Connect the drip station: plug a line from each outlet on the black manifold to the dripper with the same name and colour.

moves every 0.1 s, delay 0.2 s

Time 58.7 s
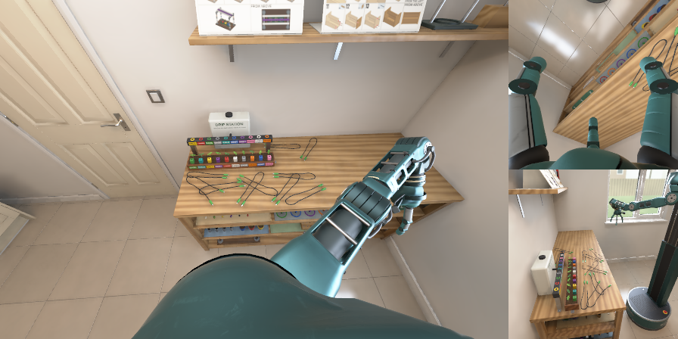C550 R613639324500600500476500597148t500416653i573542653m427542653e558585299

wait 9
R499501503501501499500
R498505520506506493500t500506500i495497500m505497500
R494510539511512487500t500512500i490494500m510494500
R489511553516517483500t500511500i490494500m510494500
R485511558519520481500t500509500i491495500m509495500
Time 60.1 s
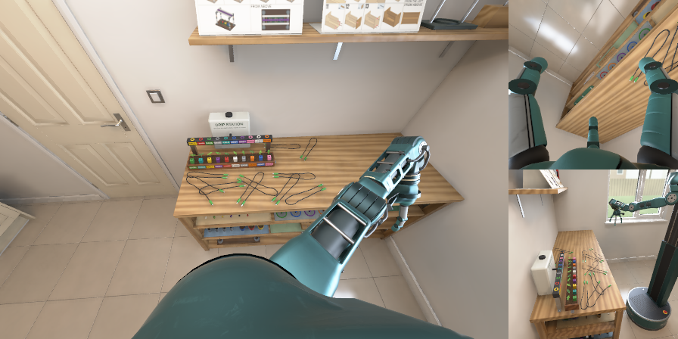C550 R613640329507600506482496598144t500420653i570540653m430540653e557587300

R481508557521522482500t500506500i491495500m509495500
R477506553522524485500t500505500i491495500m509495500
R472503548524525487500t500505500i491495500m509495500
R469501542524526489500t500507500i491495500m509495500
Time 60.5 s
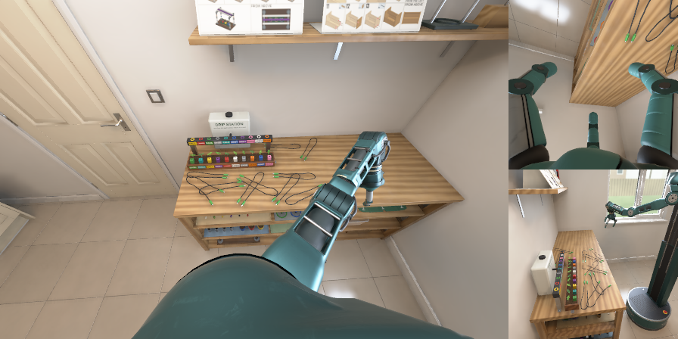C551 R607644353537589525507470595117t500432653i557533653m443533653e547596305

R464500535524527492500t500508500i491495500m509495500
R459499530524527495500t500508500i490494500m510494500
R455500523524527499500t500508500i490494499m510494499
R452501517524528501500t500508500i490494494m510494494
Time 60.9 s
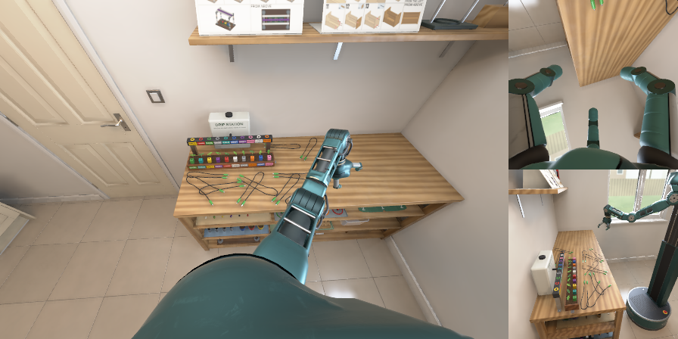C550 R593644371561572534533438571095t500440653i546527653m454527653e533606309

R448503510523528504500t500508500i489494489m511494489
R444504504522528507500t500509499i490494485m510494485
R441505499520528510500t500512493i490494489m510494489
R439507495518527513500t500512489i491495494m509495494
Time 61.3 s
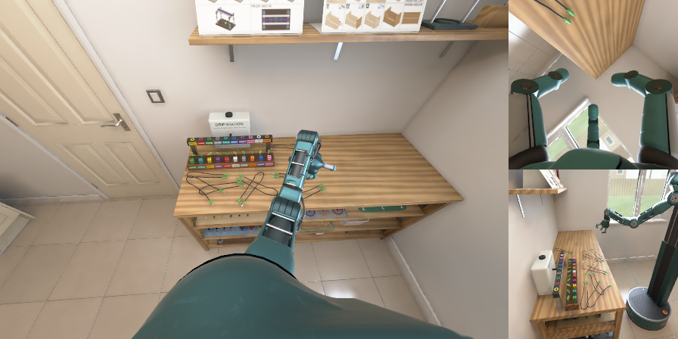C550 R572644378572563530556422528066t500450653i532519645m468519645e520616308

R438508491516525515500t500511487i491495499m509495499
R439508487514524516500t500512490i495497500m505497500
R440508485512522517500t500509494i496497500m504497500
R441508483510521517500t500507498i497498500m503498500
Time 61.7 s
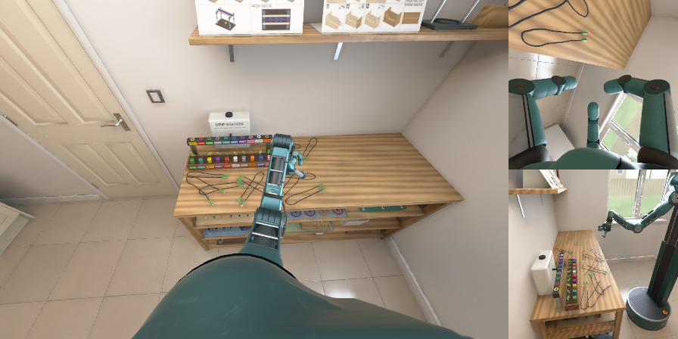C550 R546647375569570519572433484039t500466640i521512637m479512637e508624304

R441507481508519518500t500505500
R441506480506518519500t500505500
R442505478505517520500t500503500
R443504477503516520500t500504498i496498497m504498497
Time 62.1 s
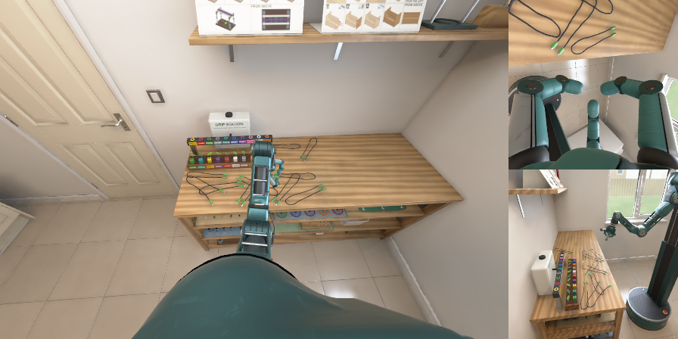C550 R520651367554584512577457454028t500475637i518510637m482510637e499630298

R444502475502514520500t500502500i500500499m500500499
R444500473501514520500t500502499i497498498m503498498
R445498471499513520500t500501500i502501501m498501501
R448496471498511520500
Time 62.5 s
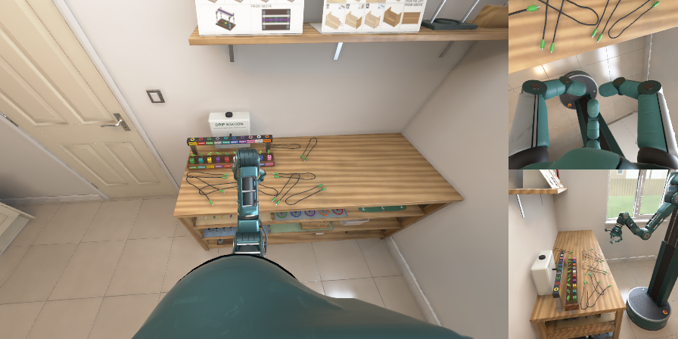C550 R495652357529595506574482435022t500479636i516509635m484509635e494635291

R457495475497509517500
R468496480497507513500t500500501
R482498488498504508500
hold
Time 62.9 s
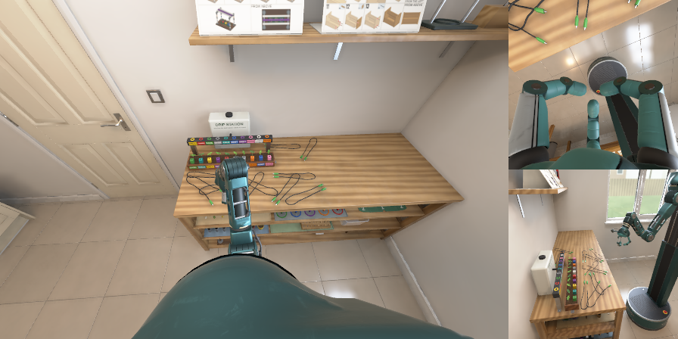C550 R474651346505600501566498425024t500480636i517510636m483510636e490638285

hold
R501500501
hold
hold
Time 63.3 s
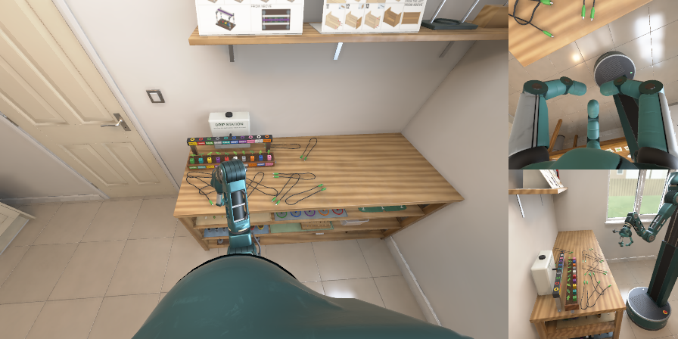C550 R471650343500600500564500423024t500480637i518510636m482510636e489639283

R500501500
R500505500e500505500
R500511500e500511501
R500516500e500516501
R500520500e500519500
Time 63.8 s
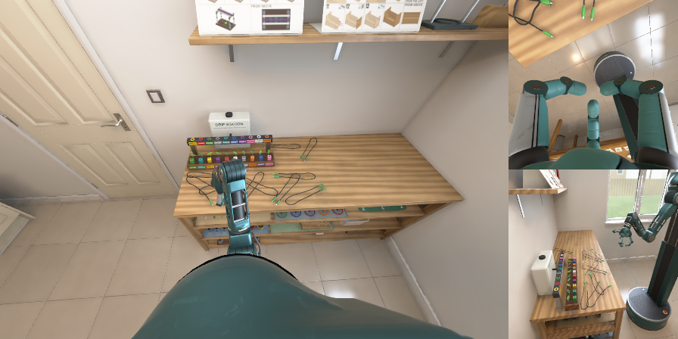C550 R471651344500600500564500423024t500480637i518510636m482510636e489639283

R500525500e500522498
R500526500e500523498
R500524500e500522499
R500522500e500521500
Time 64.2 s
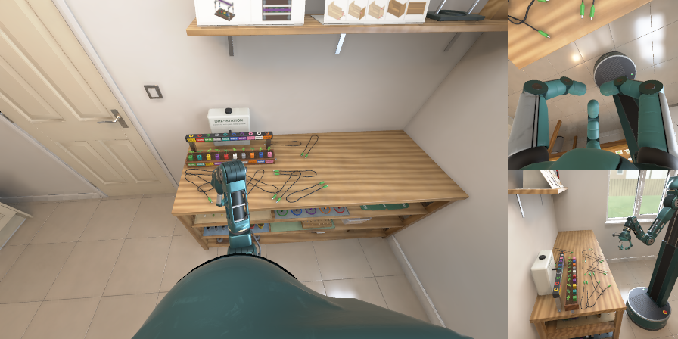C550 R471651344500600500564500423024t500480637i518510636m482510636e489639283

R500521500e500521500
R500521500e500521500
R500520500e500520501
R500521500e500521500
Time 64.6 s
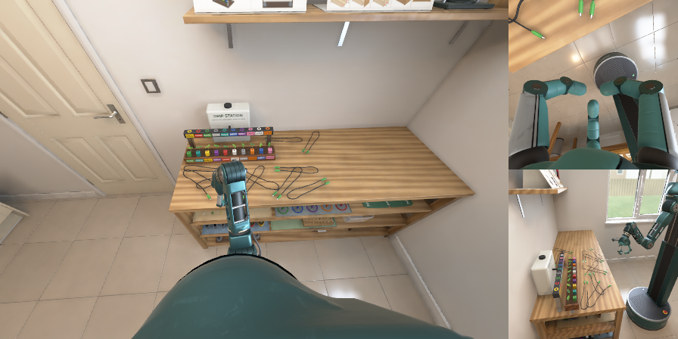C550 R471652344500600500564500423024t500480637i518510636m482510636e489639282

R500520500e500521501
R500520500e500521501
R500520500e500521501
R500521500e500521500
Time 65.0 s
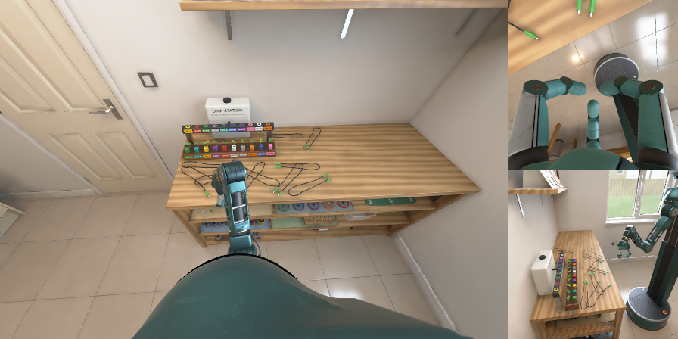C550 R471652344500600500564500423024t500480637i518510636m482510636e489639282

R500521500e500521500
R500521500e500521500
R500521500e500521500
R500521500e500521500
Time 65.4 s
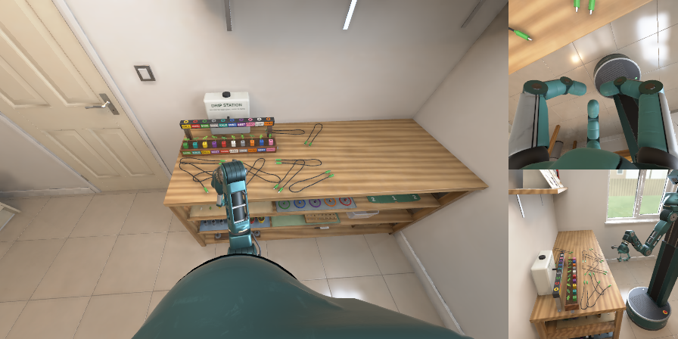C550 R471652344500600500564500423024t500480637i518510636m482510636e489639282

R500521500e500521500
R500520500e500521501
R500516500e499520503
R500510500e499515504
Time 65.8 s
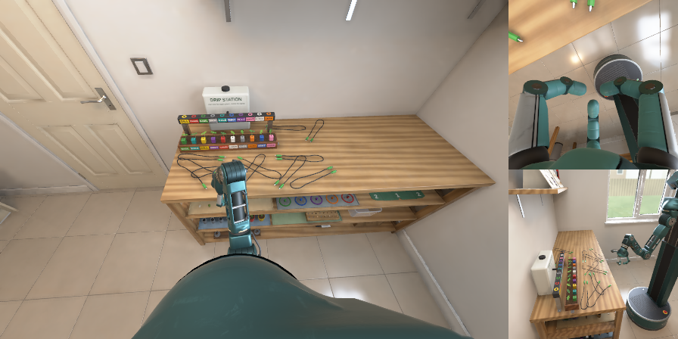C550 R471652344500600500564500423024t500480637i518510636m482510636e489639282

R500505500e500508502
hold
hold
hold
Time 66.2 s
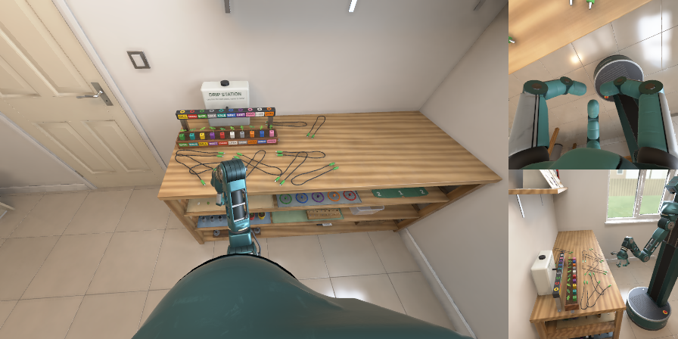C551 R471650344500600500564500423024t500480637i518510636m482510636e489639283

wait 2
B503500505
B510500518
B519501535
R498502502 B528501550
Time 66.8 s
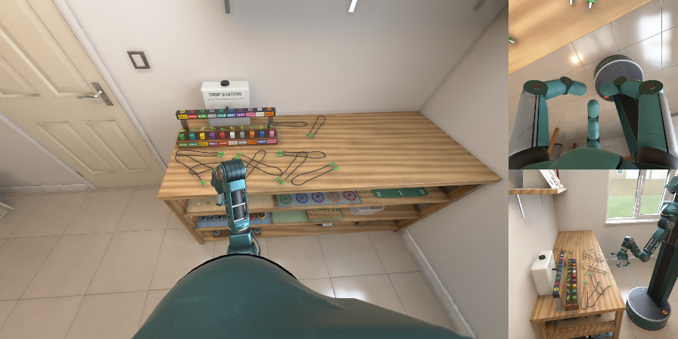C550 R471650344500600500564500423024t500480637i518510636m482510636e489639284

B534502560
B539502568
B540503571
R499500499 B539503569
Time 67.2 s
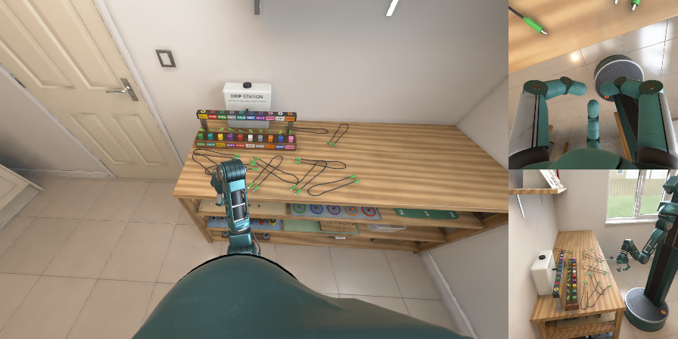C550 R471650344500600500564500423024t500480637i518510636m482510636e489639283

B535502562
B530502552
B523501540
B514501524
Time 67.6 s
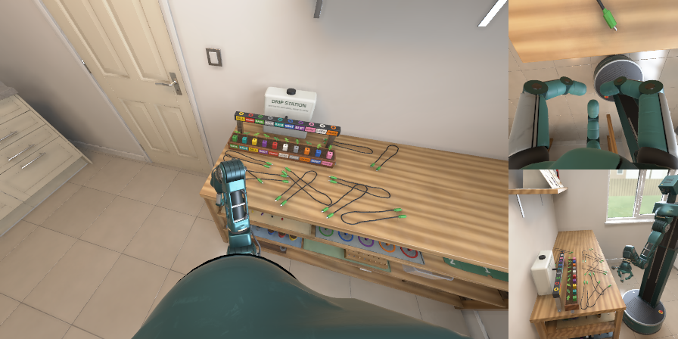C551 R470651343500600500564500423024t500480637i518510636m482510636e489639283

R502499498 B506500507
B503500492
R502498499 B507500478
R501500501 B513500464
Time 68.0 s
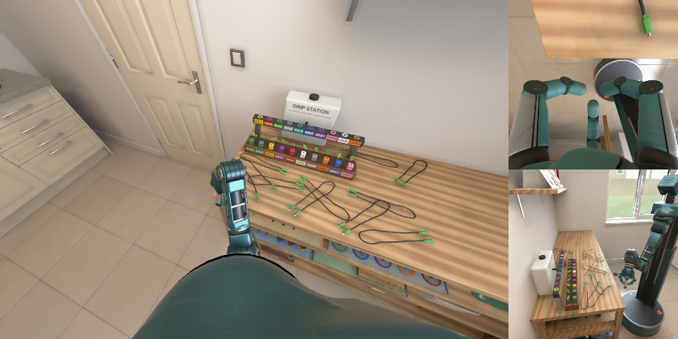C551 R471651343500600500564500423024t500480637i518510636m482510636e490639282

R501502503 B519500452
B523499441
B526499432
B528498426
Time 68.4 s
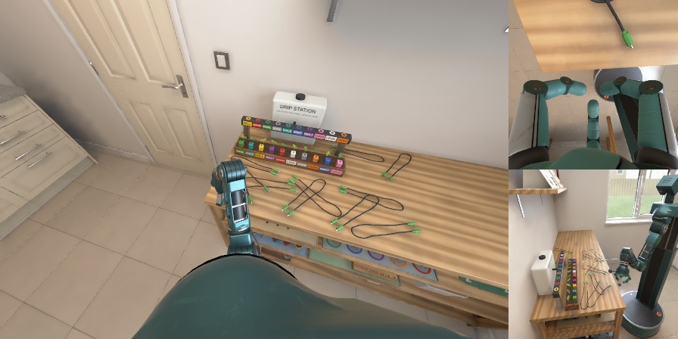C550 R471650344500600500564500423024t500480637i518510636m482510636e489639284

R501499500 B529498422
B530498421
B529498424
B528498427
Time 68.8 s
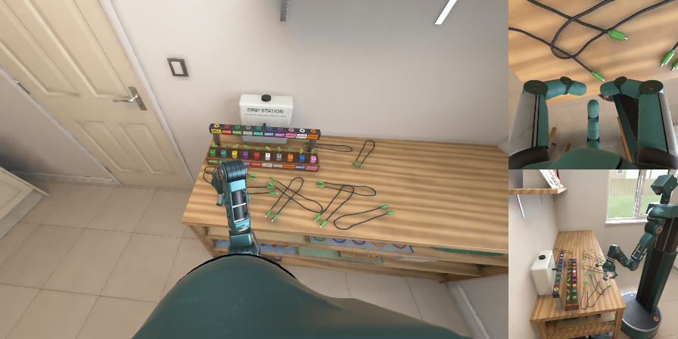C550 R471650344500600500564500423024t500480637i518510636m482510636e489639284

B525498433
B522499443
B518499455
B513499467
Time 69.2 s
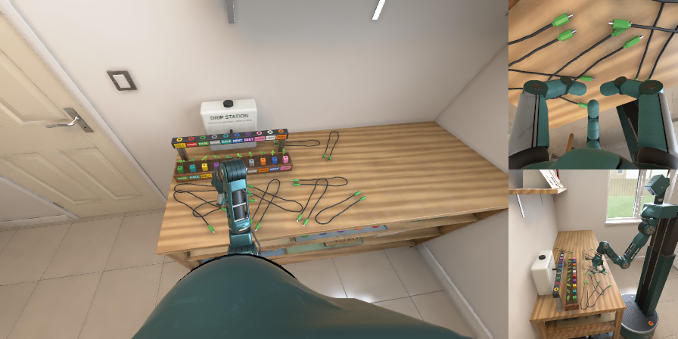C551 R471650344500600500564500423024t500480637i518510636m482510636e490639283

R499500499 B508500480
hold
R499499498
hold
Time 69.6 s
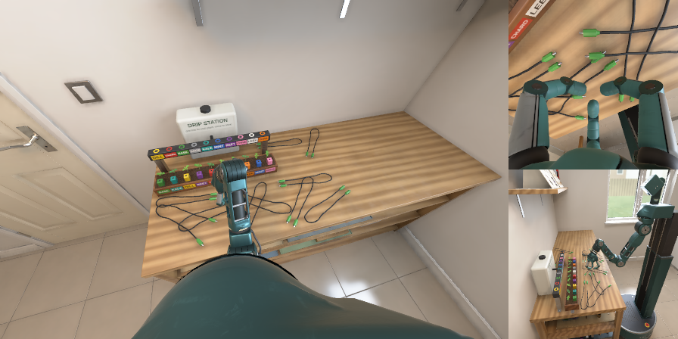C551 R471651344500600500564500423024t500480637i518510636m482510636e489639283

hold
hold
hold
hold
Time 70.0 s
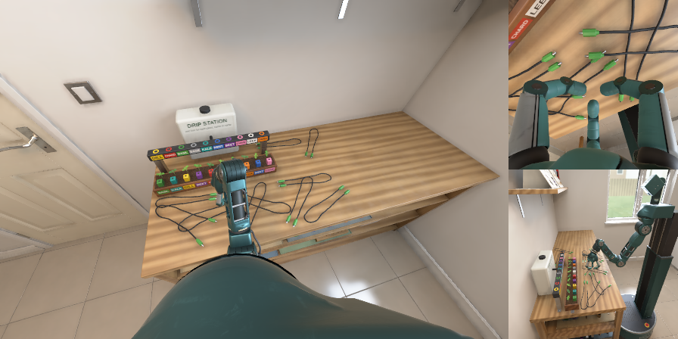C550 R471650344500600500564500423024t500480637i518510636m482510636e489639284

hold
R506513507501511500500
R512526514501521501500
R511530512500521500500
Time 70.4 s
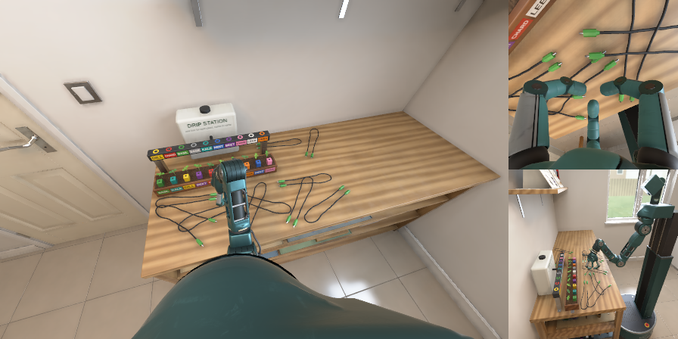C550 R471650344500600500564500423024t500480637i518510636m482510636e489639283

R507526507499515499500
R503516503
R501506501501502500500
R500500500501501500500
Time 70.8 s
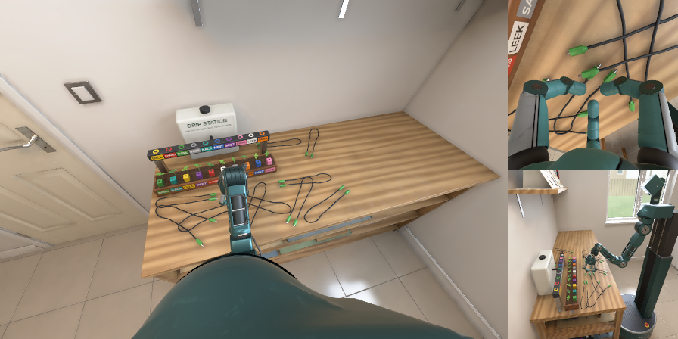C550 R475661348500600500541500409024t500480637i518510636m482510636e490641279

hold
hold
R505509502500501500500
R510517504500502500500
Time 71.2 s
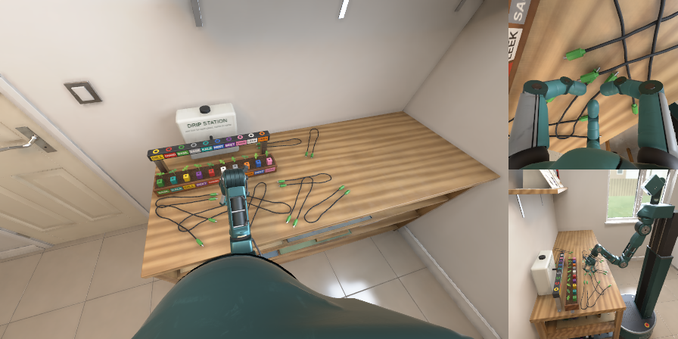C550 R475663348500600500539500408024t500480637i518510636m482510636e490641278

R510518503
R507515503
R503512501
R501509500
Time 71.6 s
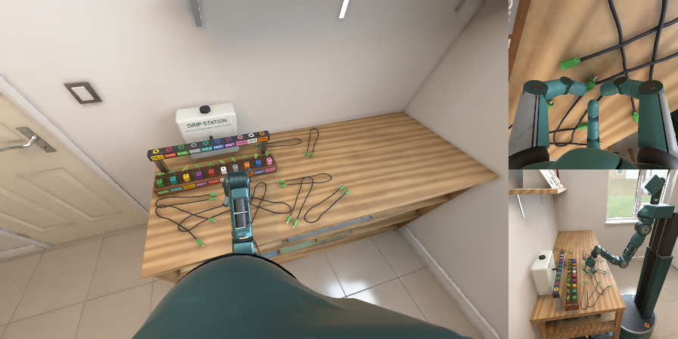C550 R478668350500600500537500407024t500480637i518510636m482510636e491642276

R500505500
Ri500500501
R500501500
hold
